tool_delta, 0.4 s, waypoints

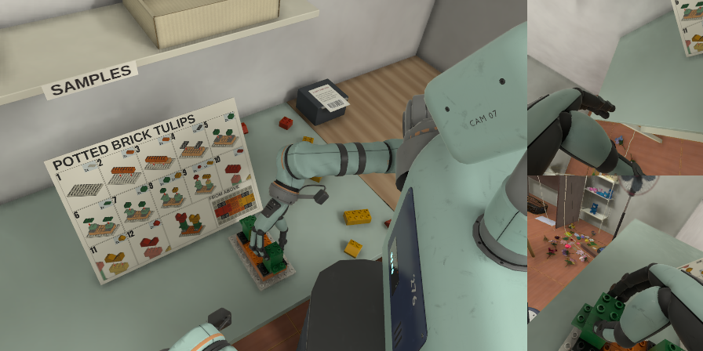R 52 780 472, 18 92 -35, -87 -2 -50, 25, tips 14 20 104, 21 58 105, 6 58 104. L -137 616 153, 0 100 0, 99 0 -16, 81, tips 13 10 103, 18 -89 104, 3 -90 105. Base. Camera 1630, 3 75 66, 100 -4 0

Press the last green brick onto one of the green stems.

R500500500501500500487t500499500i500501500m500501500 L500499500500500500500
